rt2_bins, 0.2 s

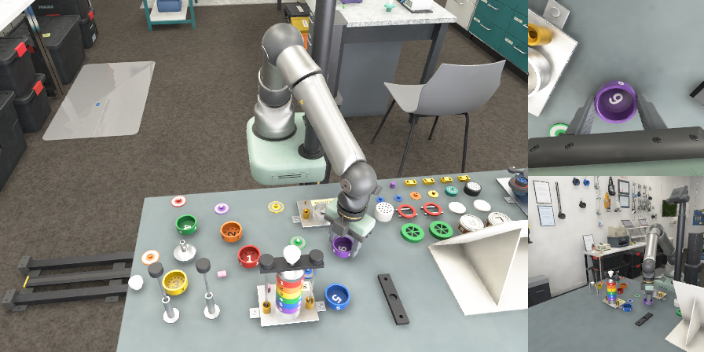R -70 559 24, 0 0 -100, -64 77 0, 55. Camera 188 1133 789, -7 -74 -66, -100 10 0

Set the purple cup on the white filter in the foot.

0 128 128 129 128 128 128 152
